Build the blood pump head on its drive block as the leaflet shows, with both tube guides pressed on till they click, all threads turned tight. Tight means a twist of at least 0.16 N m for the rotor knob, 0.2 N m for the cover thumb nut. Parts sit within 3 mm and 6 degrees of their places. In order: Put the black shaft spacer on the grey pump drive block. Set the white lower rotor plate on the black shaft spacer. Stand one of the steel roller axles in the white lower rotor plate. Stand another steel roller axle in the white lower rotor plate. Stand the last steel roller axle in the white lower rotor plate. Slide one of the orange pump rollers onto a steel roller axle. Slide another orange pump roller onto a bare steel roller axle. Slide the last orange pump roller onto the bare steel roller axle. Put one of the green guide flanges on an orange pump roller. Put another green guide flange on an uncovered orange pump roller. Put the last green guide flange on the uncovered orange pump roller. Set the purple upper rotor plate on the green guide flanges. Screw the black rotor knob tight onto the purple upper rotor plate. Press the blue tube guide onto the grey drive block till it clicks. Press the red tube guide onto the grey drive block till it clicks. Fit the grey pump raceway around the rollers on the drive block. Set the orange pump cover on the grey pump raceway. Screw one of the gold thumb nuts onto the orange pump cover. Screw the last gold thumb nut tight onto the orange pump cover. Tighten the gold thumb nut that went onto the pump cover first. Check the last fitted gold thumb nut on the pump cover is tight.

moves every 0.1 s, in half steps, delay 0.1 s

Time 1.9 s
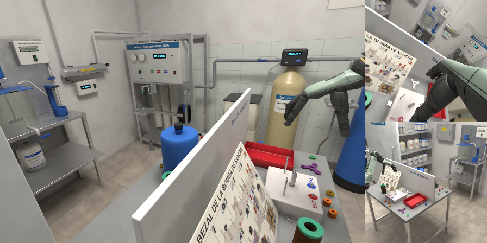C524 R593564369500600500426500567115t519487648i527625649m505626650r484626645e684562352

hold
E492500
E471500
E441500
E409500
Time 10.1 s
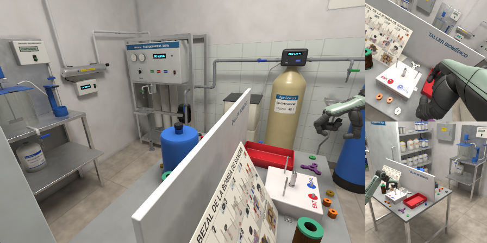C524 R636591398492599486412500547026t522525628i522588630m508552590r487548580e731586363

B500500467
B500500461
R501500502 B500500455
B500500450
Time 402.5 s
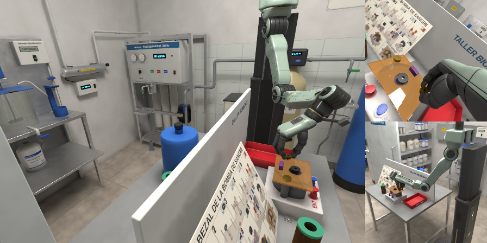C524 R600611403500600498401500515015t519538649i530573650m508570650r486552567e633572488

R492502499502500500500t501505499i500497499m500498499
R488502499t500501500i500501500m500501500
R486504500502500500500t500501499
R484506502t500502499i500503500m500502500
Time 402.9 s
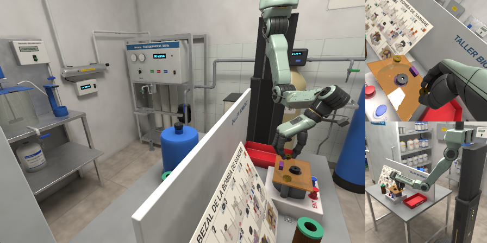C524 R599611403500600498401500515020t518533650i531573649m508570650r486552567e633572488

R482506500502502500500t501503499m500502500
R481504492t502503499i500504500m500504500
R478502484t503503498i500507500m500509500r500498504
R472504487t504503498i500509500m500511500r500499506
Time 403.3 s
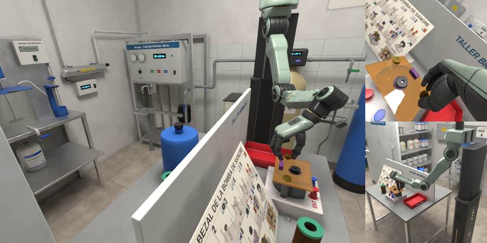C524 R597612402501600500401501516032t517525650i531577649m508574650r486552567e632571486

R467502494t503506498r501499506
R467500508t501509498i500502500r501499507
R470500522t499510498r500499506
R484500534t496509499i500499501r500499505
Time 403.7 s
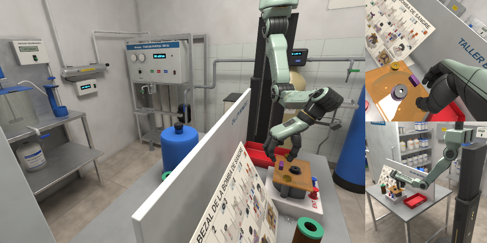C524 R591612401500600499401501516039t525526648i531584649m508584650r487549576e629569485

R500502538t494505499r500499503
R518504530t492500500
R530504517t493496501
R534504502t495492502
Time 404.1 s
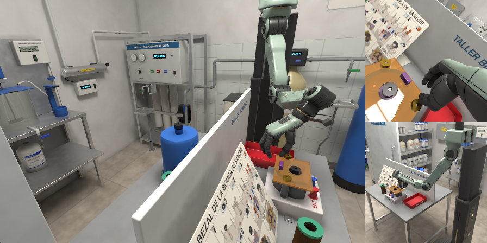C524 R591612407500600499401500517026t520539646i531583650m508584650r487548580e629573490

R533504490502498500500t497488503
R524502479t501486503
R513502472t505487503
R496500470t508492502
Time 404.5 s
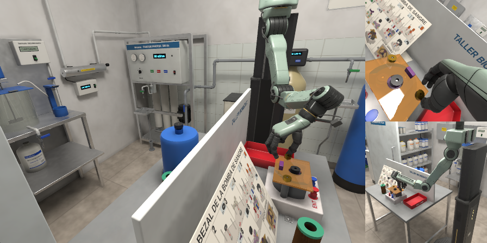C524 R597612405500600500401500515037t511528648i531583650m508584650r487548580e632573489

R485500476t509497501
R476500487t506501500
R471500495t504505500
R471500507t501507499
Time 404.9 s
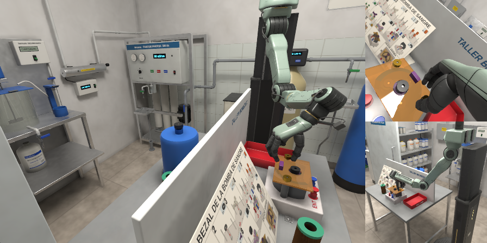C524 R594612400500600500401500515045t522520650i531583650m508584650r487548580e631570485

R474500519t499509499
R485502530t496511499
R498502538t492510499
R516502534t489506499
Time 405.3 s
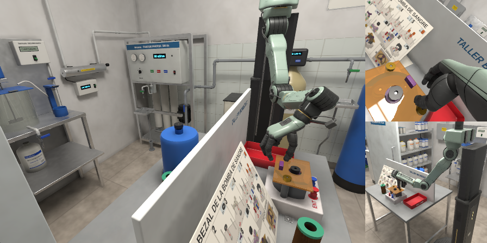C524 R589612403500600499401500516035t530530649i531583650m508584650r487548580e629571487

R531504523t487499499
R537504506t490493500
R533504490t494489501
R523504477t499487502
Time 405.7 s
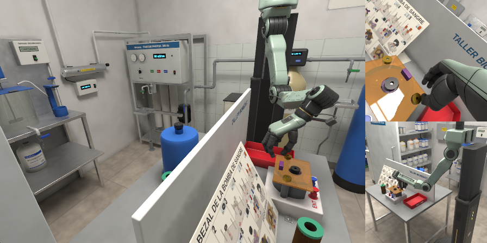C524 R594612407500600500401500516027t514538646i531583650m508584650r487548580e631573490

R513502472t503488502
R499500472t507492502
R487500475t509498502
R478500484t509502501
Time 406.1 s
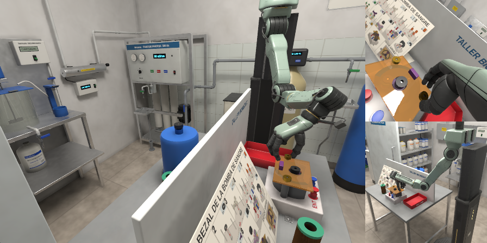C524 R596612402500600500401500515044t513521649i531583650m508584650r487548580e632571486

R471500493t508506500
R468500506t504509499i500498499m500499500
R470500520t500519497i499493498m500495498r500500498
R484500532t498530493i499490497m500490496r500500496
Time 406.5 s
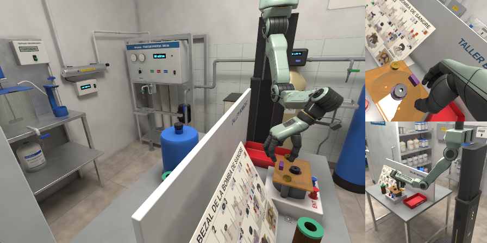C524 R591612401500600500401501516043t526521649i531582650m508583650r487548580e630570485

R500502538t497537489i498486496m499485495
R518502530t495492502i501507502m500505502r500500502
R528500515
R530500500t497478506
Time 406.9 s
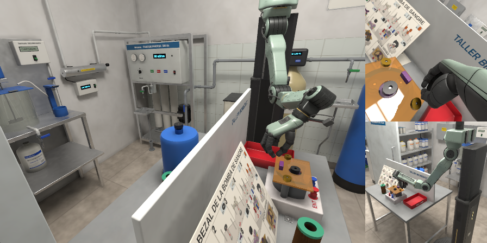C524 R592612407500600499401501516015t521543646i530576649m508577648r487548578e630573490

R529502487t499487502
R521502475t502486503
R515500470t505486502
R502500468t509491502
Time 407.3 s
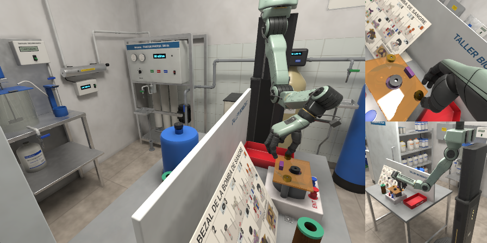C524 R596612406500600500401500515037t512528648i531584650m508583650r487548580e632573489

R487500471t509498500
R474500483t506501500
R471500495t503504500
R473500507t500505500
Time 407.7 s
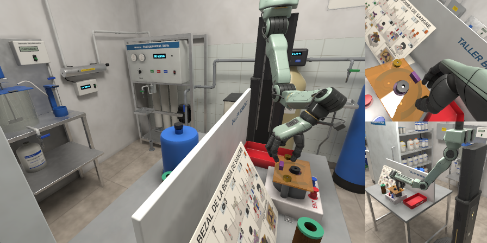C524 R593612400500600500401500516043t524521649i531583650m508583650r487548580e631570485

R474500519t498507499
R485500530t496509499
R500502536t492509499
R516502534
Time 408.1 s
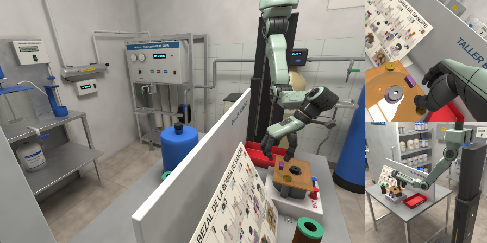C524 R589612403500600499401500516035t530530648i531583650m508584650r487548580e629571487

R531502523t487499500
R537502504t489493501
R535504490t492490501
R525504477t497487502
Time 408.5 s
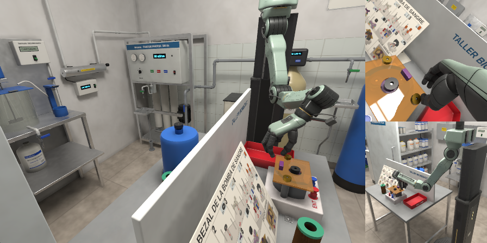C524 R594612407500600500401500516027t515538647i531583650m508584650r487548580e631573490

R515502474t502488502
R504500483t506492502
R499500492t508497501
Rt507500500
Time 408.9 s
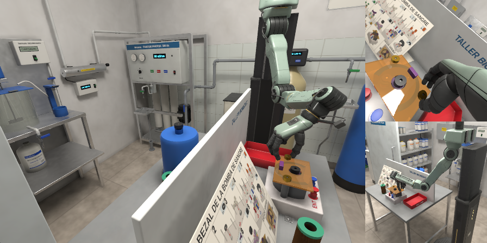C524 R597612403500600500401500515041t514523649i531583650m508584650r487548580e632572487

Rt506502500
Rt504504500
Rt503505500
R495500495t503506499
